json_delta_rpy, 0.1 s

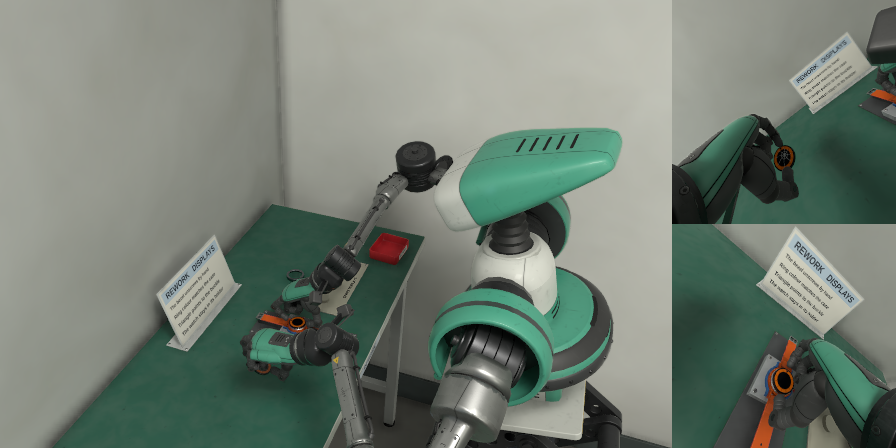R 512 -31 26, -1 0 -100, 100 -3 -1, 28, tips 16 17 107, 16 76 107, 6 43 69, -10 40 60, -21 39 54. L 488 199 114, 36 -2 -93, -93 5 -36, 21, tips 16 -21 107, 17 -70 108, 6 -45 63, -10 -43 56, -22 -42 50. Base. Camera 37 1015 1048, 29 -79 -54, -94 -35 1

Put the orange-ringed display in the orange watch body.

{"right": {"grip": 0.30, "middle": {"middle_x": 0.0, "middle_y": -0.5, "middle_z": 1.6}}, "left": {"grip": 0.06}}
